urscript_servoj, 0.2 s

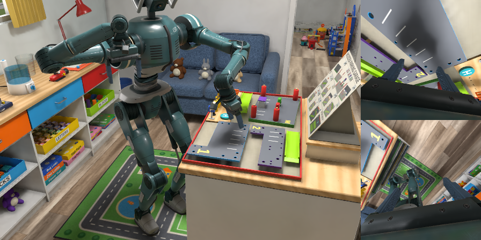R joints 139 86 -101 138 -58 112 -111, 239 -313 347, 0 -1 -100, -19 -98 1, 110. L joints 79 12 -94 79 -112 95 -44, 508 64 106, 13 29 -95, -92 38 -1, 83. Torso joints 392. Base. Camera 1329 -993 800, -66 59 -46, 68 74 -3
servoj([2.4276, 1.4981, -1.7699, 2.4145, -1.0145, 1.9516, -1.9292]) # right
rq_move(0) # right
servoj([1.3854, 0.2009, -1.6433, 1.3713, -1.9606, 1.6532, -0.7682]) # left
rq_move(63) # left
set_torso([0.392])
set_base([0.000, 0.000, 0.0000])

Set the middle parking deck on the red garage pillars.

servoj([1.4000, 0.1539, -1.6834, 1.3783, -2.0025, 1.5947, -0.9406]) # left
set_base([0.000, 0.000, -0.0001])
